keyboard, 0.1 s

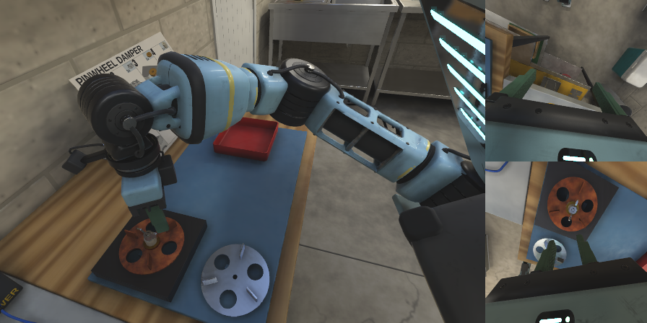R -158 358 269, 1 100 -1, -31 1 95, 40. L -20 343 -127, 0 100 0, -10 0 -99, 110. Base. Camera 510, -3 67 75, 100 4 0

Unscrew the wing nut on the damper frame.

R> a15 f8 w3 e5
